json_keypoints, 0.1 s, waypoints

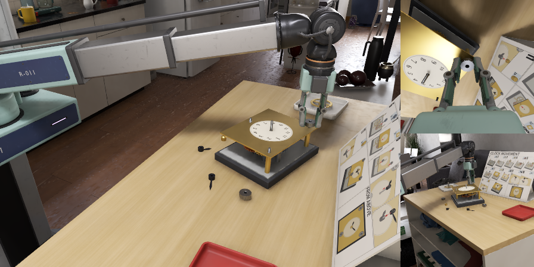R 861 331 101, 0 0 -100, 94 33 0, 25. Base. Camera 996 -444 489, -44 75 -50, 87 50 -1
{"arm": {"points": [861.3, 330.3, 221.1, 840.4, 323.5, 101.0, 882.5, 338.4, 101.2]}, "base": [0.0, 0.0, 0.000]}

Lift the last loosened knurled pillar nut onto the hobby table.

{"arm": {"points": [861.7, 329.1, 223.0, 856.8, 320.0, 103.0, 866.8, 337.3, 102.9]}, "base": [0.0, 0.1, 0.000]}
